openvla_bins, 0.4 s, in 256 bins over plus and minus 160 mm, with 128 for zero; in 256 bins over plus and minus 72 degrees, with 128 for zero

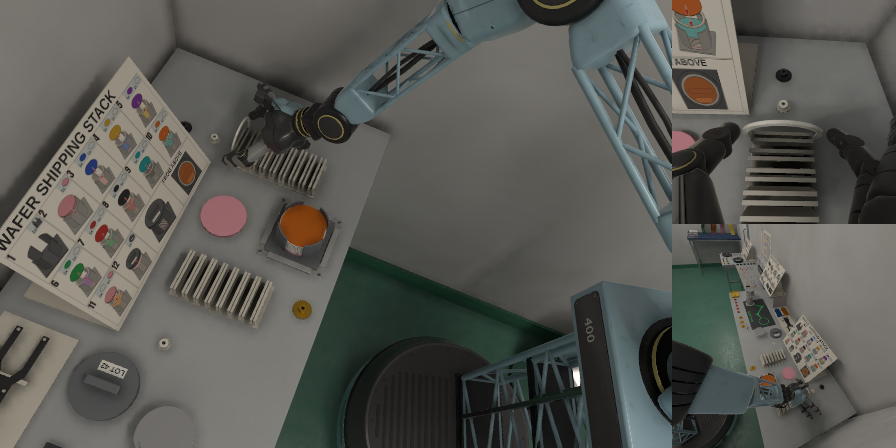R -208 -200 1121, -78 3 63, 34 -82 46, 110, tips 0 -68 176, 30 124 157, 0 66 178, -30 125 157. Camera 1008, 19 -43 -88

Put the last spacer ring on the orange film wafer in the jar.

128 129 130 128 128 128 167 128 128 128 128 126 130 128 125 128 128 126 129
